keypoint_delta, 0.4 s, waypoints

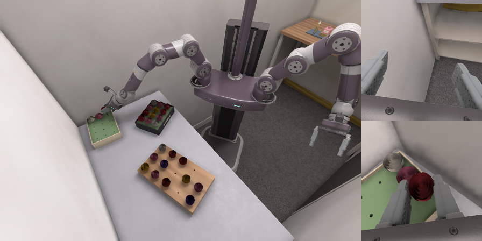R -507 792 778, -81 58 9, 11 1 99, 34. L 606 728 421, -37 65 -66, -62 35 70, 94. Base. Camera 904, -4 77 64, 100 5 0

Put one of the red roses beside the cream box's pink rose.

R500511501501500502499500493 L501501499 B500500500
